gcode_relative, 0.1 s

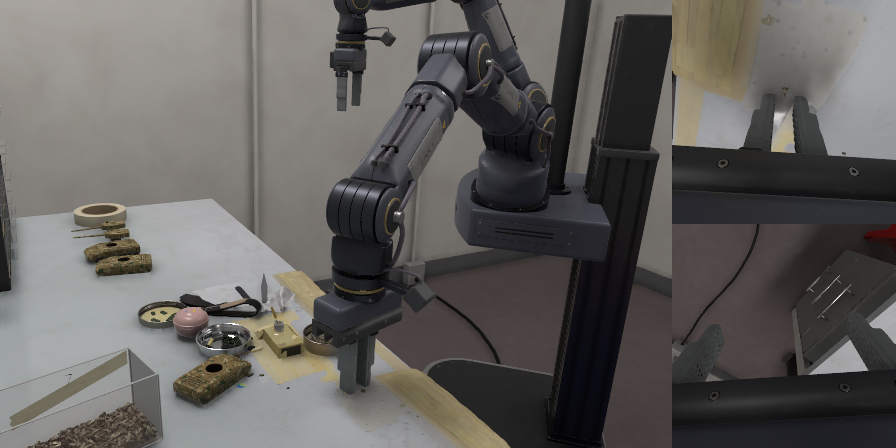R 439 77 279, 0 0 -100, 0 100 0, 110. L 225 767 12, 0 0 -100, 51 86 0, 16. Camera 72 1397 426, 27 -91 -31, -96 -29 3

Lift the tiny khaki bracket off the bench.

T2 G91 G1 X-0.4 Y0.4 Z1.4 A0.0 B0.0 C0.0 S15.9
